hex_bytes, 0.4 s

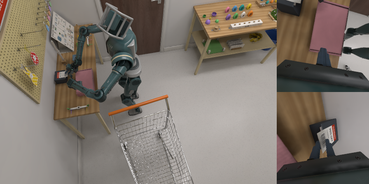R -799 1521 1094, -75 66 -12, -65 -76 -11, 19. L -621 1449 890, -6 91 41, 99 -1 17, 0. Base. Camera 2412, -4 87 49, 100 4 0

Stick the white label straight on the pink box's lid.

8008008007FD800804E92800800800800800800FF0800800800
